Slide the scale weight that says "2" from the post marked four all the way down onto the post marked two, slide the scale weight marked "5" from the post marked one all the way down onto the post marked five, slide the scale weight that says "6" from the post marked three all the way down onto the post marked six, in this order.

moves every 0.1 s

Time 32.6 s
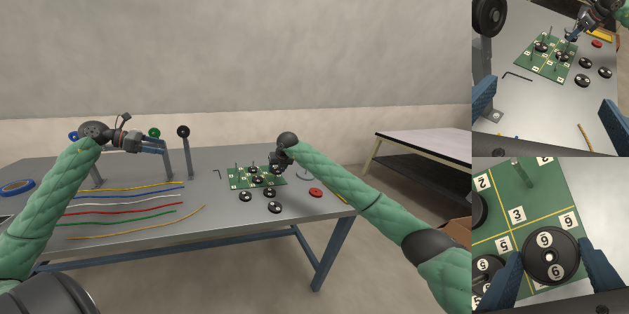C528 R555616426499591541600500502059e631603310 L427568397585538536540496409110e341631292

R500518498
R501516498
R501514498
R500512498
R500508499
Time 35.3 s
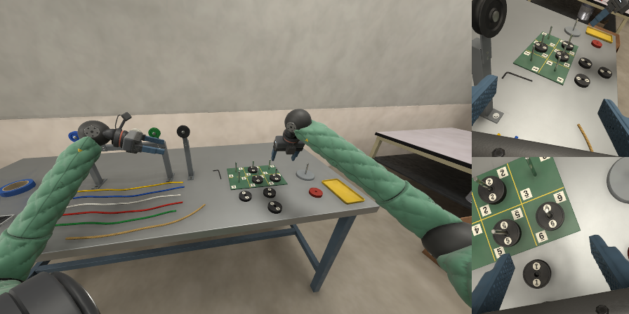C528 R555588408499591541600500502082e638593309 L427568397585538536540496409110e341631293

R500492472e514487493
R501495481e511488495
R500498490
R500499496
hold
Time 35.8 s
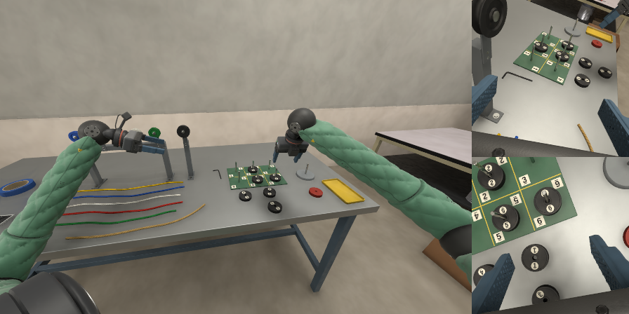C528 R555586402499591541600500502082e644588306 L427567397585538536540496409110e341630293

hold
R501499498
hold
hold
hold
hold
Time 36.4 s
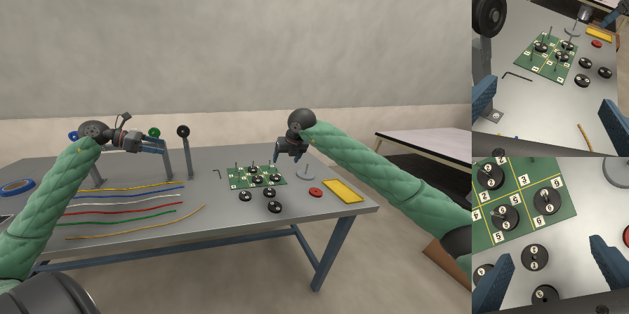C528 R555586402499591541600500502082e644589306 L427567397585538536540496409110e341630293

hold
hold
hold
hold
hold
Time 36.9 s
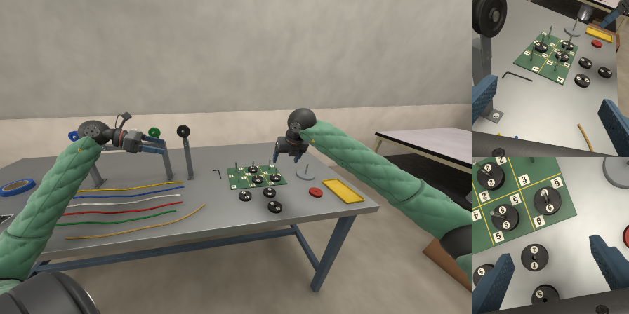C528 R555586402499591541600500502082e644589306 L427567397585538536540496409110e341630293

done
